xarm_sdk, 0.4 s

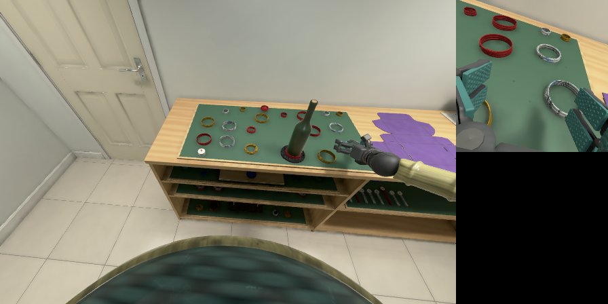R 767 -521 86, 89 1 -46, 1 -100 0, 104. Base. Camera 129 5 689, 67 6 -74, 8 -100 0
arm.set_servo_cartesian([766.7, -520.7, 85.8, -179.5, -62.4, 0.0])
arm.set_gripper_position(789)
base.move(0.0, 0.0, 0.0)

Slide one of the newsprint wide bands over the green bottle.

arm.set_servo_cartesian([812.5, -592.7, 85.9, -180.2, -62.4, -5.8])
